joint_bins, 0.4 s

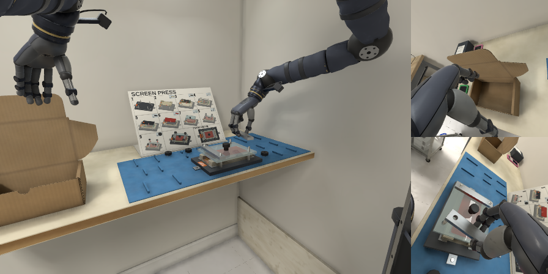R joints -32 35 24 94 79 -61 -75, 289 -436 102, 0 0 -100, 72 69 0, 19, tips 16 32 124, 24 66 124, 6 65 125, -10 43 56, -22 42 51. L joints 42 12 -52 89 11 -83 50, 595 30 267, 0 0 -100, -100 0 0, 96, tips 15 12 123, 21 -106 124, 4 -106 125, -13 -107 122, -28 -104 102. Torso joints 945. Camera 82 308 301, 43 -86 -27, -90 -44 -3

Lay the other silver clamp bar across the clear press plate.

142 132 109 116 130 120 102 11 128 128 128 128 128 128 128 128 128 128 128 128 128 128 128 128 128 128 129 128 128 128 255 128 128 128 128 128 128 128 128 128 128 128 128 128 128 128 128
